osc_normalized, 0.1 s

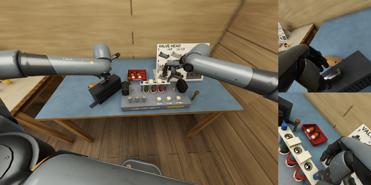R 632 -78 973, -1 7 -100, 78 63 4, 22, tips 17 28 123, 25 67 125, 6 66 125, -13 40 66. L 549 334 968, 2 0 -100, -44 -90 0, 30, tips 17 -24 123, 26 -70 125, 6 -70 125, -13 -40 67. Camera 125 15 1358, 65 12 -75, 19 -98 0

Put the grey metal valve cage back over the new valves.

[0.000, 0.000, 0.032, 0.000, 0.000, 0.000, 0.50, 0.000, 0.000, 0.000, 0.000, 0.000, 0.000, 0.000, 0.000, 0.000, 0.000, 0.000, 0.000, 0.008, 0.001, -0.056, -0.002, 0.006, -0.018, 0.45, 0.000, -0.019, 0.000, -0.002, 0.019, 0.000, 0.000, 0.019, 0.000, 0.000, 0.000, 0.000]
